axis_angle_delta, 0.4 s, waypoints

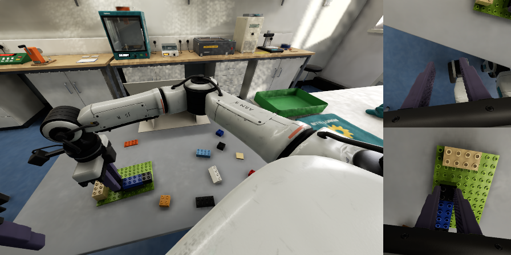R 455 19 64, 0 0 -100, 93 -36 0, 25. L 360 189 152, 0 0 -100, 0 -100 0, 45. Base. Head -39 41. Camera 135 -53 491, 59 -47 -66, -63 -78 0

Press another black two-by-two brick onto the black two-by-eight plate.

right position: 0.0 0.0 -1.0; rotation: 0.39 0.77 0.50 0.1; gripper: 0.0
left position: 0.1 0.0 0.0
base: 0.0 0.0 0.0
